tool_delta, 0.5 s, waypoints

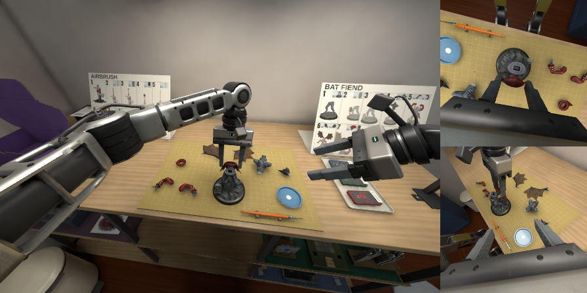R 233 254 244, -59 71 39, 55 0 84, 85. L 34 344 325, -4 97 -25, -99 0 14, 49. Base. Head 0 40. Camera 453, 0 64 76, 100 0 0

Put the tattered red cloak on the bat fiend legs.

R500500500 L498500507500500500490
